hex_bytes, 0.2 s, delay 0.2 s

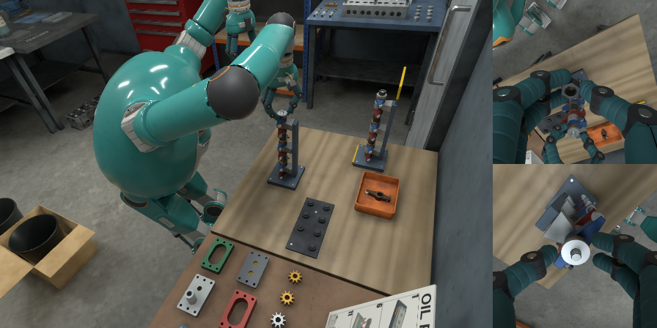R 55 512 771, 0 100 -1, -94 -1 -33, 33, tips 0 -25 145, 12 24 146, -12 25 147. L -48 410 908, -2 100 0, 82 1 58, 7, tips 0 12 145, 12 -12 146, -12 -13 148. Base. Camera 780, -7 68 73, 100 10 0

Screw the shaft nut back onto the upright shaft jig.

8D68E76D97FE7FE961BBA80080080080080080080080080064380687F80580472DFFF800800800800800800800800800800800800
